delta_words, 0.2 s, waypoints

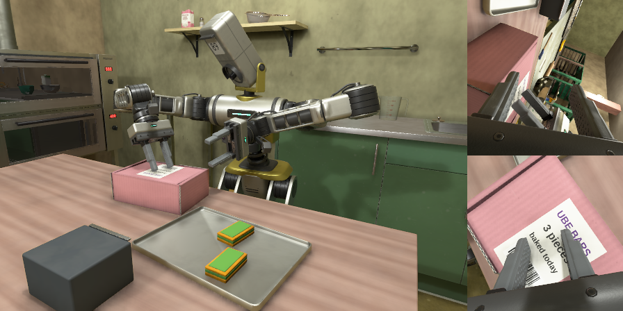R -192 254 809, 35 87 -36, -72 0 -70, 37. L -55 216 809, -69 24 -68, -10 -97 -24, 60. Base. Camera 1201, 0 27 96, 100 -1 0

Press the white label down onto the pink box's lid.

R right 6 up 6 away 14 tipaway 0 L right 0 cw 1 B500500500
